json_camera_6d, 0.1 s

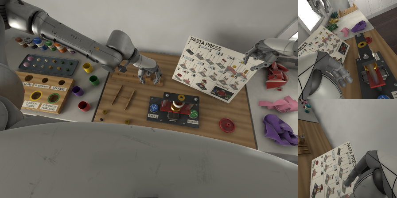R 435 -149 532, 0 40 92, -45 -82 35, 14, tips 15 30 134, 17 72 136, 7 47 80, -11 44 72. L 4 -89 623, 3 54 84, -99 10 -3, 40, tips 14 -22 134, 25 -78 135, 7 -78 135, -11 -43 71. Base. Head 9 66. Camera 1581, 0 -41 -91
{"right": {"position": [0.435, -0.149, 0.532], "rotation": [-0.894, 0.411, -0.178, -0.448, -0.821, 0.354], "gripper": 0.014, "thumb": [0.015, 0.030, 0.134], "index": [0.017, 0.072, 0.136], "middle": [0.007, 0.047, 0.080], "ring": [-0.011, 0.044, 0.072]}, "left": {"position": [0.004, -0.089, 0.623], "rotation": [0.106, 0.835, -0.540, -0.994, 0.103, -0.035], "gripper": 0.040, "thumb": [0.014, -0.022, 0.134], "index": [0.025, -0.078, 0.135], "middle": [0.007, -0.078, 0.135], "ring": [-0.011, -0.043, 0.071]}, "base": [0.000, 0.000, 0.000], "head": [0.151, 1.149]}

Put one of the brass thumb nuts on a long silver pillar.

{"right": {"position": [0.435, -0.149, 0.532], "rotation": [-0.894, 0.412, -0.177, -0.448, -0.820, 0.355], "gripper": 0.014, "thumb": [0.015, 0.030, 0.134], "index": [0.017, 0.072, 0.136], "middle": [0.007, 0.047, 0.080], "ring": [-0.011, 0.044, 0.072]}, "left": {"position": [-0.048, -0.078, 0.644], "rotation": [0.119, 0.837, -0.535, -0.993, 0.115, -0.041], "gripper": 0.031, "thumb": [0.014, -0.026, 0.134], "index": [0.026, -0.076, 0.135], "middle": [0.007, -0.076, 0.135], "ring": [-0.011, -0.043, 0.070]}, "base": [0.000, 0.000, 0.000], "head": [0.151, 1.149]}
